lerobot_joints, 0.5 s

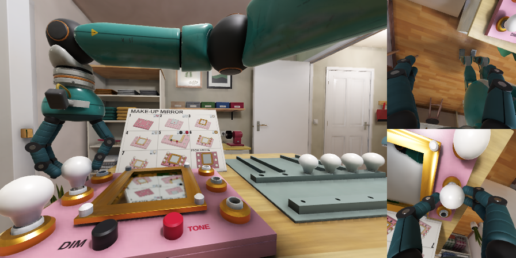R joints 119 22 -75 71 -84 91 156, 500 97 100, 0 0 -100, -15 99 0, 40, tips 0 -29 145, 12 28 147, -12 29 146. L joints 27 121 21 127 -52 90 -40, 320 301 218, 0 0 -100, 0 -100 0, 126, tips 0 75 145, 12 -74 147, -12 -74 147. Torso joints 416. Base. Head -20 2. Camera 186 -31 177, 94 -34 -3, -34 -94 0
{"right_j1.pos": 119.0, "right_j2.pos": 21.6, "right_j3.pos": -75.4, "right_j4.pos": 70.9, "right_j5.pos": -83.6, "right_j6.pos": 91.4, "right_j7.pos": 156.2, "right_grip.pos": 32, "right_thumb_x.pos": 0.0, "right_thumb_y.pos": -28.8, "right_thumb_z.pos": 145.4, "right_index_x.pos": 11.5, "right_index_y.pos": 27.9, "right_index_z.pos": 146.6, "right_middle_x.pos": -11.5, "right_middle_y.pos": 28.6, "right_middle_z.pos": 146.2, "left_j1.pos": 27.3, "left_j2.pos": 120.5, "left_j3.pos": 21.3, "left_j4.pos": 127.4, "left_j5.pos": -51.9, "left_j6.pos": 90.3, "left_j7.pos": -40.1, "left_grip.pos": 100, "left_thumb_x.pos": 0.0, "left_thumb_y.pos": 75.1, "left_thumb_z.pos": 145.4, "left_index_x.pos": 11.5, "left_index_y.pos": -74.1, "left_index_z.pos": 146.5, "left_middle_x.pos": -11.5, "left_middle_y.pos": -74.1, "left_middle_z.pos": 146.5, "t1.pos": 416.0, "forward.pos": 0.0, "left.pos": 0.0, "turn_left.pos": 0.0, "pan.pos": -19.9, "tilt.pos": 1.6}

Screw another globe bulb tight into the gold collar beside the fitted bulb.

{"right_j1.pos": 118.8, "right_j2.pos": 21.5, "right_j3.pos": -75.0, "right_j4.pos": 70.5, "right_j5.pos": -83.6, "right_j6.pos": 91.7, "right_j7.pos": 147.1, "right_grip.pos": 40, "right_thumb_x.pos": 0.0, "right_thumb_y.pos": -34.9, "right_thumb_z.pos": 145.6, "right_index_x.pos": 11.5, "right_index_y.pos": 33.4, "right_index_z.pos": 146.6, "right_middle_x.pos": -11.5, "right_middle_y.pos": 34.0, "right_middle_z.pos": 146.2, "left_j1.pos": 27.3, "left_j2.pos": 120.5, "left_j3.pos": 21.3, "left_j4.pos": 127.4, "left_j5.pos": -51.8, "left_j6.pos": 90.3, "left_j7.pos": -40.1, "left_grip.pos": 100, "left_thumb_x.pos": 0.0, "left_thumb_y.pos": 75.2, "left_thumb_z.pos": 145.4, "left_index_x.pos": 11.5, "left_index_y.pos": -74.1, "left_index_z.pos": 146.5, "left_middle_x.pos": -11.5, "left_middle_y.pos": -74.1, "left_middle_z.pos": 146.5, "t1.pos": 416.0, "forward.pos": 0.0, "left.pos": -0.1, "turn_left.pos": 0.0, "pan.pos": -19.8, "tilt.pos": 1.6}
